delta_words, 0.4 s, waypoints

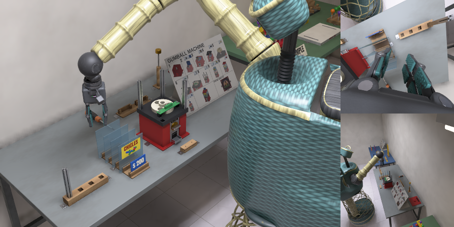R -276 927 1363, 1 100 1, -99 1 -14, 40. Base. Camera 1191, 0 55 83, 100 0 0

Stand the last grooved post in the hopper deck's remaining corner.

R left 65 down 42 near 122 tipnear 1 ccw 26 B500500500
